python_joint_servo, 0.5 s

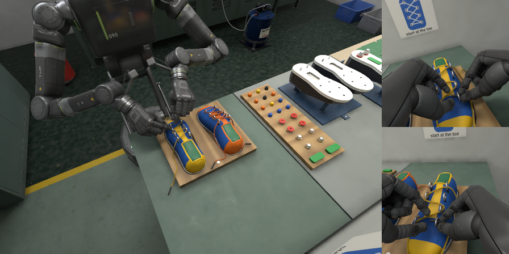R joints 41 30 -49 115 20 -57 82, 515 0 73, 19 68 -71, 98 -11 15, 0, tips 14 40 125, 16 54 126, 6 44 65, -10 42 58, -21 41 53. L joints 41 32 -51 123 8 -66 75, 506 35 89, 36 -46 -81, -93 -6 -37, 3, tips 15 -34 124, 16 -60 126, 6 -44 74, -10 -40 66, -22 -39 59. Torso joints 238. Base. Camera 927 -89 604, -56 24 -80, 45 89 -4
right.servo_j([0.720, 0.515, -0.859, 2.002, 0.356, -0.987, 1.432])
right.gripper.move(0.000)
right.move_thumb(0.014, 0.040, 0.125)
right.move_index(0.016, 0.054, 0.126)
right.move_middle(0.006, 0.044, 0.065)
right.move_ring(-0.010, 0.042, 0.058)
right.move_little(-0.021, 0.041, 0.053)
left.servo_j([0.723, 0.559, -0.890, 2.145, 0.133, -1.151, 1.315])
left.gripper.move(0.003)
left.move_thumb(0.015, -0.034, 0.124)
left.move_index(0.016, -0.060, 0.126)
left.move_middle(0.006, -0.044, 0.074)
left.move_ring(-0.010, -0.040, 0.066)
left.move_little(-0.022, -0.039, 0.059)
torso.move(0.238)
base.move(0.000, 0.000, 0.000)

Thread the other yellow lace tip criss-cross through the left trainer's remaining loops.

right.servo_j([0.720, 0.515, -0.859, 2.001, 0.357, -0.987, 1.431])
right.move_thumb(0.016, 0.049, 0.122)
right.move_index(0.018, 0.045, 0.124)
right.move_ring(-0.010, 0.041, 0.059)
left.servo_j([0.768, 0.493, -0.893, 2.083, 0.202, -1.244, 1.311])
left.move_thumb(0.015, -0.033, 0.124)
left.move_index(0.015, -0.060, 0.126)
left.move_middle(0.006, -0.044, 0.073)
left.move_little(-0.021, -0.039, 0.059)
